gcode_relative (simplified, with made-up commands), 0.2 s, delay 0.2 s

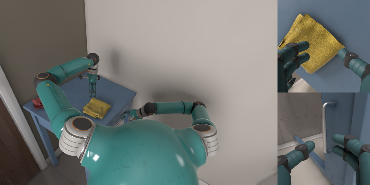R 424 35 780, 30 49 -82, 43 70 57, 30, tips 0 -24 146, 12 23 146, -12 23 147. L 545 273 898, -18 2 -98, 96 20 -17, 50, tips 0 34 146, 12 -33 147, -12 -33 147. Base. Camera -223 123 1530, 78 -16 -60, -8 -98 16

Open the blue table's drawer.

T1 G91 G1 X0.0 Y0.0 Z0.0 A0.0 B0.0 C0.0 S30.0
T2 G91 G1 X-0.7 Y-19.3 Z-0.5 A-1.2 B1.0 C-13.2 S49.7
